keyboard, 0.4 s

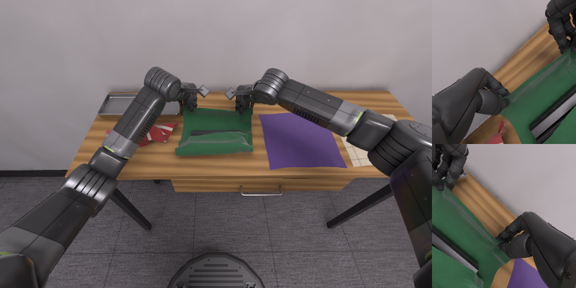R 90 485 532, -7 99 8, -22 -10 97, 0, tips 15 42 124, 25 50 126, 5 53 125, -13 48 121, -28 49 109. L -86 480 536, 6 99 9, -21 10 -97, 0, tips 14 -41 124, 22 -51 126, 5 -52 124, -12 -47 122, -28 -49 109. Base. Head 0 50. Camera 1378, 0 79 61, 100 0 0

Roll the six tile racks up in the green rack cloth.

R> d1 r12 s24 i3 j1 L> a1 r14 s26 i3 l1
